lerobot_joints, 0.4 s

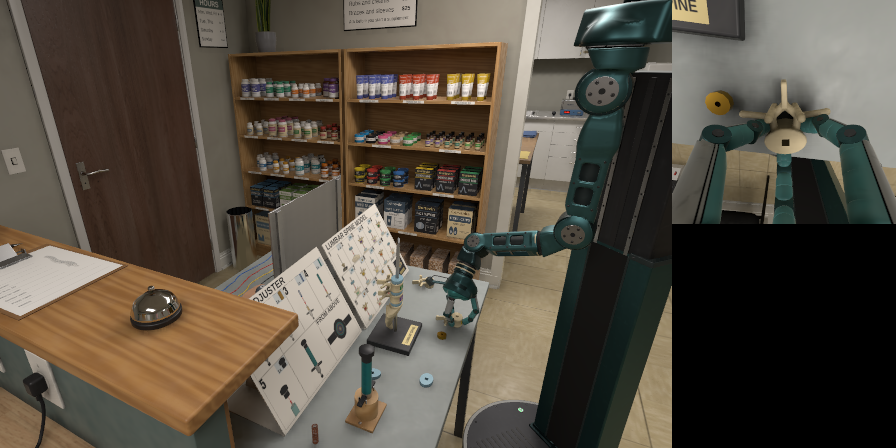R joints 55 -6 80 42 -69 89, 285 -170 27, 0 0 -100, -93 -37 0, 35, tips 0 -26 152, 25 14 152, -20 12 152. Torso joints 833. Base. Camera 966 709 780, -29 -88 -37, -95 32 -3
{"j1.pos": 54.7, "j2.pos": -6.1, "j3.pos": 79.8, "j4.pos": 42.2, "j5.pos": -68.8, "j6.pos": 89.4, "grip.pos": 24, "thumb_x.pos": 0.0, "thumb_y.pos": -25.7, "thumb_z.pos": 152.3, "index_x.pos": 24.8, "index_y.pos": 14.3, "index_z.pos": 152.1, "middle_x.pos": -20.1, "middle_y.pos": 11.6, "middle_z.pos": 152.3, "t1.pos": 833.1, "forward.pos": 0.0, "left.pos": 0.0, "turn_left.pos": 0.0}

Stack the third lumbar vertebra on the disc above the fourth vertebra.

{"j1.pos": 53.5, "j2.pos": -7.9, "j3.pos": 99.1, "j4.pos": 38.6, "j5.pos": -80.8, "j6.pos": 103.5, "grip.pos": 14, "thumb_x.pos": 0.0, "thumb_y.pos": -15.7, "thumb_z.pos": 148.2, "index_x.pos": 11.8, "index_y.pos": 7.3, "index_z.pos": 147.1, "middle_x.pos": -7.1, "middle_y.pos": 4.6, "middle_z.pos": 146.3, "t1.pos": 833.2, "forward.pos": -0.1, "left.pos": 0.0, "turn_left.pos": 0.0}
